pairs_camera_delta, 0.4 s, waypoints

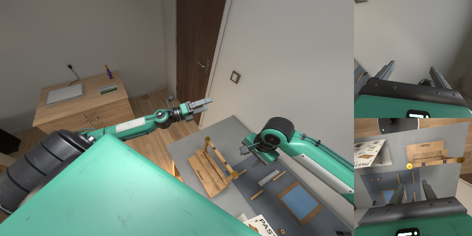R 311 176 556, 1 64 77, -51 -66 56, 50. L 134 -60 571, 95 -31 0, -8 -23 -97, 97. Base. Head 32 50. Camera 934, 0 -64 -77

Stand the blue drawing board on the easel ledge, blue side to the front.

R: position x=+32 y=-33 z=+24 rotation rx=-0.5 ry=-11.1 rz=-13.1 | L: position x=+0 y=+0 z=+0 | base forward=+0 left=+0 turn_left=+0.0
